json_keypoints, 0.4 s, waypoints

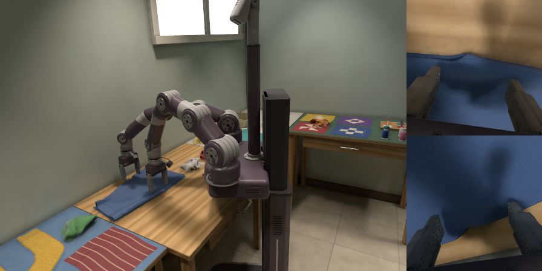R 608 -168 827, 0 0 -100, 50 87 0, 83. L 420 -65 826, 1 0 -100, 51 86 0, 84. Base. Camera -33 1093 1485, 16 -93 -32, -99 -15 -7
{"right": {"points": [607.9, -167.2, 946.7, 581.9, -212.2, 826.9, 633.3, -123.0, 826.5]}, "left": {"points": [419.2, -65.0, 946.3, 446.3, -20.3, 826.5, 394.0, -109.7, 826.1]}, "base": [0.0, 0.0, 0.000]}

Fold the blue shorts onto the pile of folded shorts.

{"right": {"points": [608.2, -166.7, 920.9, 582.8, -211.6, 800.9, 634.1, -122.4, 800.8]}, "left": {"points": [422.0, -67.5, 920.2, 449.3, -23.1, 800.3, 396.8, -112.4, 800.0]}, "base": [0.0, 0.2, 0.000]}
